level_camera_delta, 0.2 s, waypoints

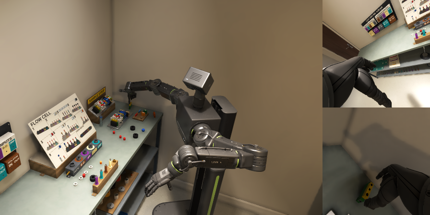R -171 1122 2048, 0 100 0, 16 0 99, 40, tips 13 3 104, 13 75 105, 5 37 63, -9 34 55, -18 33 50. L 60 842 798, 0 100 0, 98 0 21, 81, tips 13 10 103, 18 -89 104, 3 -90 105, -11 -90 102, -24 -88 86. Base. Camera 1193, 4 49 87, 100 -8 0

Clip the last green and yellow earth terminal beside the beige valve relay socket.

R500519500500501500499t500501500i500499500m500500500r500500500l500500500 L500500500 B500500500
